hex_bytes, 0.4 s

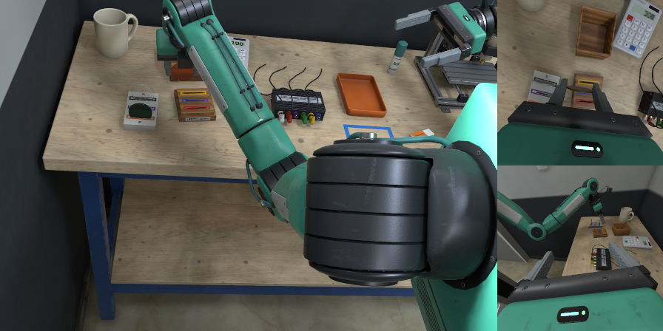R 406 496 867, -93 29 -24, -27 -8 96, 110. L -54 657 907, -5 92 40, 98 -3 17, 49. Camera 752, 10 72 69, 99 -14 0

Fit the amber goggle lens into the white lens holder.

8037FE8038008008000006BB4B87927A78028C4955
